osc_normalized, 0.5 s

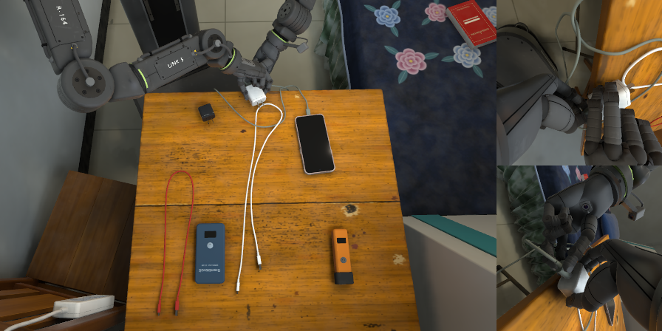R 362 114 670, 45 -4 -89, 8 100 0, 35, tips 6 12 104, 17 58 105, 3 60 104, -9 36 47, -19 35 42. L 323 111 672, 30 -95 -2, 4 -1 100, 0, tips 13 -33 104, 20 -46 106, 5 -45 105, -9 -36 47, -18 -35 42. Base. Camera 827 -133 1551, -30 15 -94, 44 90 0

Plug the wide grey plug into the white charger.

[-0.010, 0.000, -0.001, 0.000, 0.000, 0.000, 0.50, -0.011, -0.006, -0.001, 0.000, 0.000, 0.000, -0.001, -0.006, -0.006, 0.000, 0.000, 0.000, 0.000, 0.000, 0.000, 0.017, -0.002, 0.004, -0.035, 0.011, 0.019, 1.00, 0.000, 0.000, 0.000, 0.000, 0.000, 0.000, 0.000, 0.000, 0.000, 0.000, 0.000, 0.000, 0.000, 0.000, 0.000, 0.000, 0.000, 0.000]
